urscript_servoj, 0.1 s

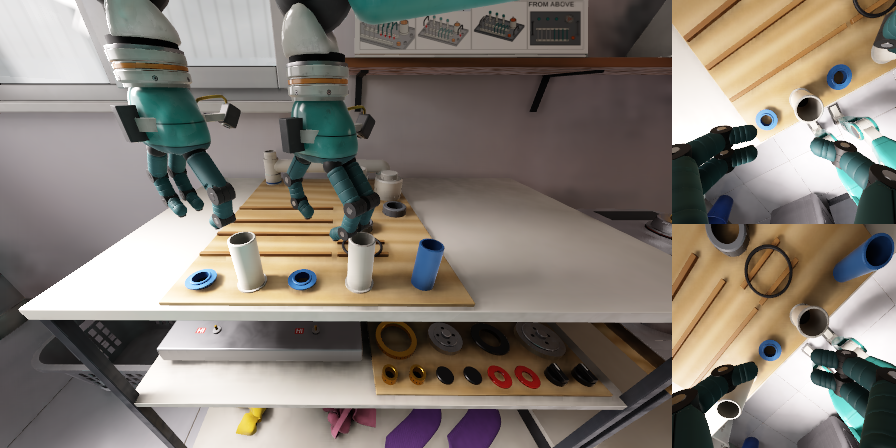R joints 94 29 -76 86 -94 86 32, 459 16 117, 0 -1 -100, -71 -70 1, 52, tips 0 -35 132, 12 34 133, -12 34 134. L joints 89 60 -78 106 -91 80 -60, 457 174 128, 1 0 -100, -57 -82 -1, 52, tips 0 35 133, 12 -34 133, -12 -34 133. Torso joints 472. Base. Head 0 30. Camera 198 0 268, 87 0 -50, 0 -100 0
servoj([1.6335, 0.5009, -1.3329, 1.5045, -1.6429, 1.4971, 0.5552]) # right
rq_move(151) # right
set_thumb([0.000, -0.035, 0.132]) # right
set_index([0.012, 0.034, 0.133]) # right
set_middle([-0.012, 0.034, 0.134]) # right
servoj([1.5491, 1.0473, -1.3633, 1.8451, -1.5862, 1.4035, -1.0426]) # left
rq_move(150) # left
set_thumb([0.000, 0.035, 0.133]) # left
set_index([0.012, -0.034, 0.133]) # left
set_middle([-0.012, -0.034, 0.133]) # left
set_torso([0.472])
set_base([0.000, 0.000, 0.0000])
set_head([0.0002, 0.5219])

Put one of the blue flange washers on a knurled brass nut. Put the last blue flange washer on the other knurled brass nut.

servoj([1.6334, 0.5019, -1.3327, 1.5065, -1.6431, 1.4969, 0.5562]) # right
set_index([0.012, 0.035, 0.133]) # right
set_middle([-0.012, 0.034, 0.133]) # right
servoj([1.5496, 1.0472, -1.3634, 1.8462, -1.5865, 1.4039, -1.0412]) # left
rq_move(149) # left
set_middle([-0.012, -0.035, 0.133]) # left
set_base([-0.001, 0.010, 0.0000])
